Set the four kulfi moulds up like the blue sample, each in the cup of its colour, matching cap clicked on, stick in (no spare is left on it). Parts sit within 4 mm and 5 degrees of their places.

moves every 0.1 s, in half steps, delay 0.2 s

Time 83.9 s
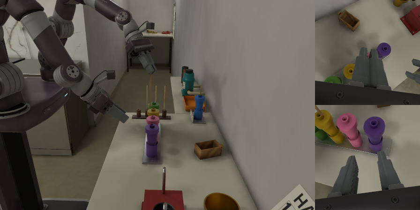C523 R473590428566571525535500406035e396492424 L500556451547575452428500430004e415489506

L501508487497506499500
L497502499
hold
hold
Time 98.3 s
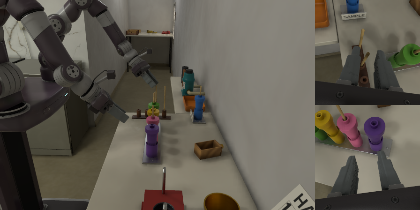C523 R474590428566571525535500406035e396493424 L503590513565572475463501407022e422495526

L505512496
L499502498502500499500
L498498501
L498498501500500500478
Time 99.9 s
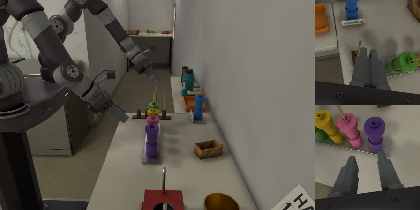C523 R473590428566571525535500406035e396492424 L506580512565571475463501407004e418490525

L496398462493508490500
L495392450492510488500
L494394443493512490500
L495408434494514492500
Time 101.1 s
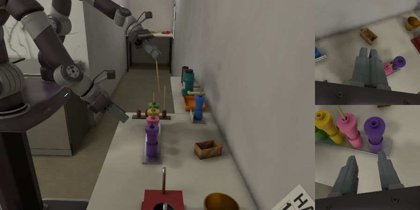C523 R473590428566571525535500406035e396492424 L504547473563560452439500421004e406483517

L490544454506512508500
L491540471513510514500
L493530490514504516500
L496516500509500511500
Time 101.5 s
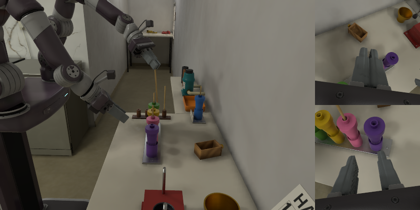C523 R473590428566571525535500406035e396492424 L503555464556567450433500425004e412486513

hold
L497498503
hold
hold
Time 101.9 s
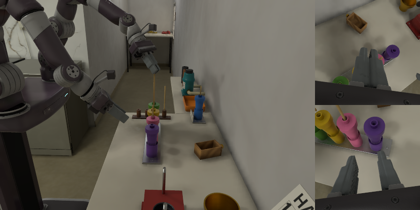C523 R473590428566571525535500406035e396492424 L502558464552571453433500425004e413487512

hold
hold
L497498503
hold
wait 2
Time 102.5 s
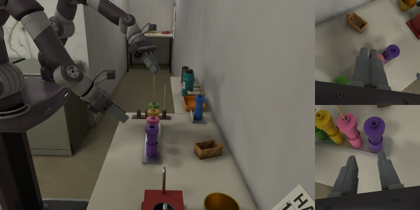C523 R473590428566571525535500406035e396492424 L502558465552571453433500425004e413487512

L498510501
L496520502
L496526502
L498528501
L498534501
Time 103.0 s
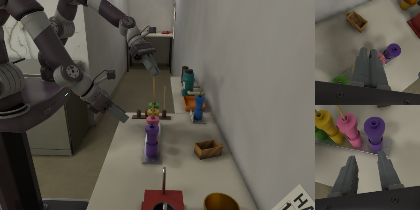C523 R473590428566571525535500406035e396492424 L502561465552571453433500425004e414488511

L499540503
L498554501
L498568501
L498574501
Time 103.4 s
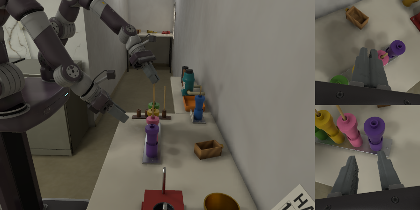C523 R473590428566571525535500406035e396492424 L502571465552571453433500425004e418491510

L498572501
L498560501
L496544502501502497500
L496532502
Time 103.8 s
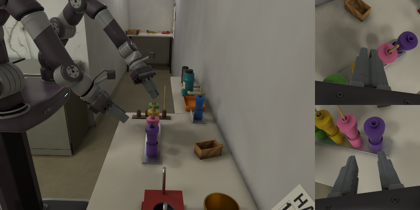C523 R473590428566571525535500406035e396492424 L503588464552571453433500426004e425497508

Re500500500 L498524501e517512495
L498514501
hold
hold
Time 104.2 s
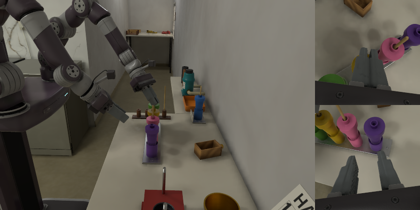C523 R473590428566571525535500406035e396492424 L502592464552571453433501426004e428500507

hold
L499502503500498500520
hold
L500500500500500500500
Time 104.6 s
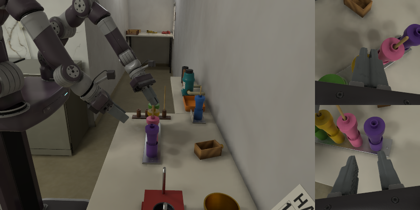C523 R473590428566571525535500406035e396493424 L502593465553571453433500426019e428500507

hold
L496494502
L495480502
L494466505
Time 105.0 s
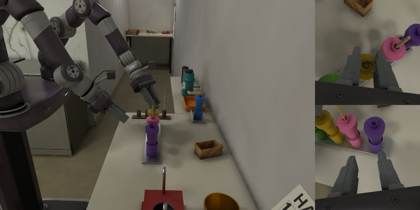C523 R473590428566571525535500406035e396493424 L502593465552571453433500426024e428500507

L490452507
L490444511
L492444527500498500500
L499452551500492500505
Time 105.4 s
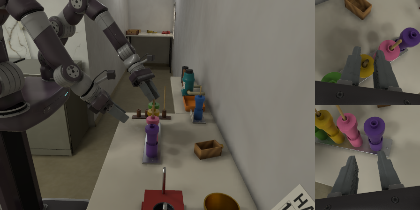C523 R473590428566571525535500406035e396493424 L501583466553571453433501426024e423494509

L508472586498484501500
L516494620498478501504
L519504636499474498500
L520506638501472497503
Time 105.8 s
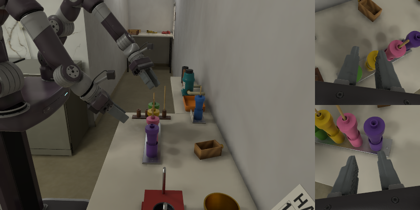C523 R473590428566571525535500407035e396493424 L503577487558571460443500418032e419490517

L519508627500474500500
L521512611500476500500
L521520576502480499500
L519524538502486499500
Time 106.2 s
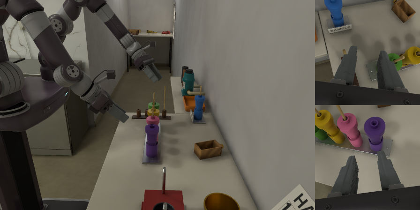C523 R473590428566571525535500406035e396493424 L507579510564570469457499410035e420490526

L510516513502492499500
hold
hold
hold
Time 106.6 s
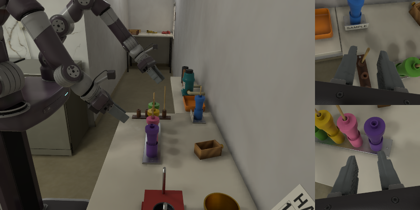C523 R474590428566571525535500406035e396493424 L509583515566570474463500407035e422493527

L500498500
hold
L503506497500500500496
L512518492
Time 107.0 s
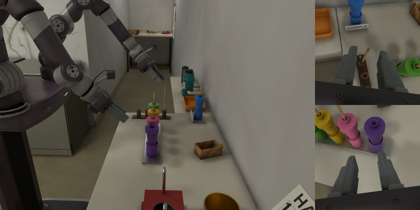C523 R473590428566571525535500406035e396493424 L510583515567570474464500407035e422493527

L519530489499500498494
L526540489
L526538489502500499497
L519530489
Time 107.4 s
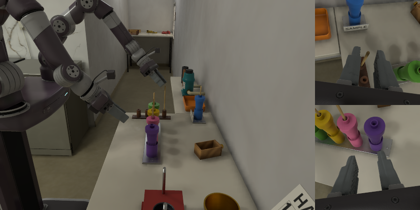C523 R473590428566571525535500406035e396493424 L514589513567570474463500407025e428498526

L510518493
L504506498
hold
L498498501
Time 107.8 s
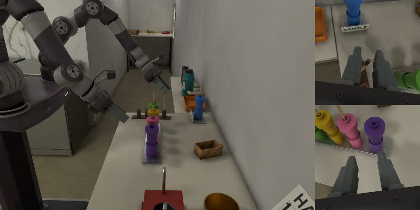C523 R473590428566571525535500406035e396492424 L517594512567570474463501407022e432502525

L498498501500498500478
hold
hold
hold
hold
